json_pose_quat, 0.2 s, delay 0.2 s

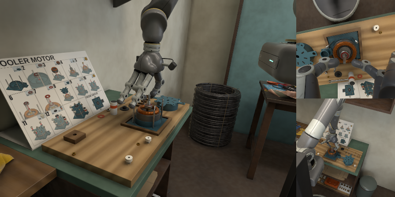R 513 -34 133, 1 0 -100, 34 94 0, 31, tips 0 -29 158, 30 125 157, 0 26 160, -30 120 161. Camera 305 635 379, 28 -90 -34, -95 -32 6
{"arm": {"position": [0.513, -0.034, 0.133], "rotation": [0.003, 0.173, 0.985, 0.000], "gripper": 0.031, "thumb": [0.000, -0.029, 0.158], "index": [0.030, 0.125, 0.157], "middle": [0.000, 0.026, 0.160], "ring": [-0.030, 0.120, 0.161]}}

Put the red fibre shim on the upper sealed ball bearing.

{"arm": {"position": [0.584, -0.023, 0.146], "rotation": [0.001, 0.048, 0.999, 0.001], "thumb": [0.000, -0.028, 0.158], "index": [0.030, 0.124, 0.158], "ring": [-0.030, 0.123, 0.158]}}
